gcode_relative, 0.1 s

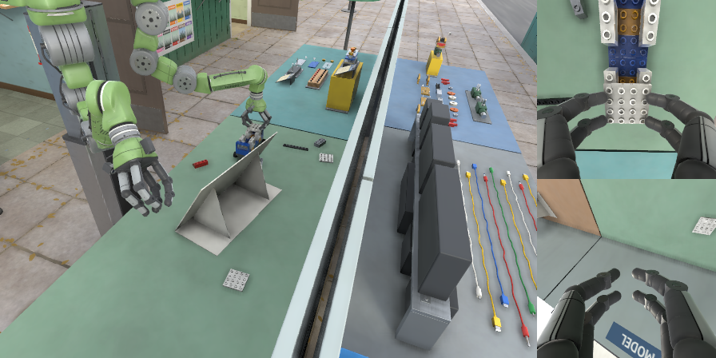R 559 -504 391, 63 -39 -67, 5 88 -47, 16, tips 18 -16 147, 18 16 147, -18 16 146, -18 -16 146. L 424 405 99, 0 1 -100, -100 -1 0, 48, tips 19 32 135, 18 -32 135, -18 -35 136, -18 34 135. Base. Camera 950 -922 880, -25 75 -61, 94 35 5

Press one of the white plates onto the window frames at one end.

T1 G91 G1 X0.0 Y0.0 Z0.0 A0.0 B0.0 C0.0 S16.1
T2 G91 G1 X0.0 Y0.0 Z0.0 A0.0 B0.0 C0.0 S52.7
T2 M100 (index) 0.0 -1.0 1.1
